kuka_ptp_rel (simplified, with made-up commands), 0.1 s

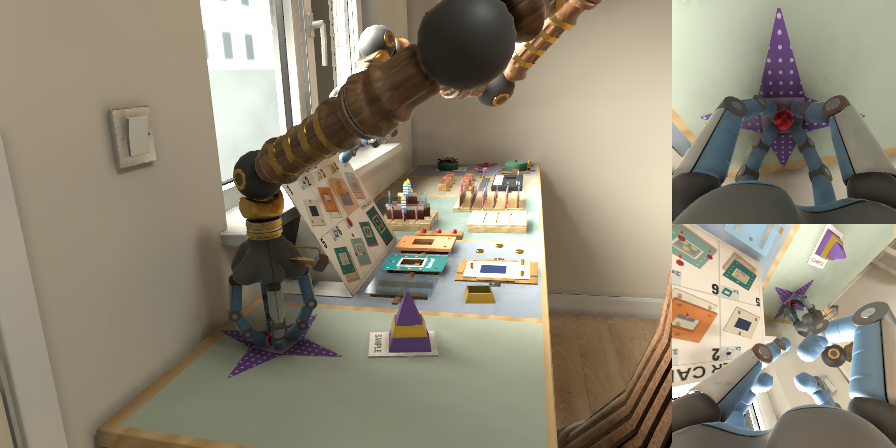R joints 43 47 -81 110 62 -74 -18, 653 43 292, 17 59 -79, 22 76 62, 14, tips 0 0 178, 34 0 132, 0 34 132, -34 0 132. L joints 46 61 -105 68 67 -67 -30, 725 327 20, 0 -1 -100, -48 87 -1, 36, tips 0 27 179, 28 0 179, 0 -28 179, -27 0 178. Torso joints 485. Base. Camera 355 1177 444, 27 -93 -25, -96 -26 -7

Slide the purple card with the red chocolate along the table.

R: GRIP(15.0)
L: GRIP(41.3)
